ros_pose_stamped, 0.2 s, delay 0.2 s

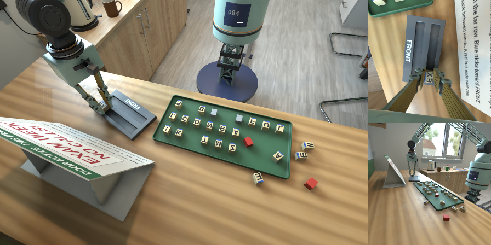R 861 -362 50, 0 0 -100, 94 -33 0, 27. Camera 1179 107 592, -51 -23 -83, -33 94 -5
pose: {position: {x: 0.8608, y: -0.3618, z: 0.0501}, orientation: {x: 0.816, y: 0.577, z: -0.001, w: 0.000}}
gripper: {position: 0.0267}

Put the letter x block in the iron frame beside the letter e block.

pose: {position: {x: 0.8595, y: -0.3654, z: 0.0436}, orientation: {x: 0.816, y: 0.577, z: 0.000, w: 0.001}}
gripper: {position: 0.0170}
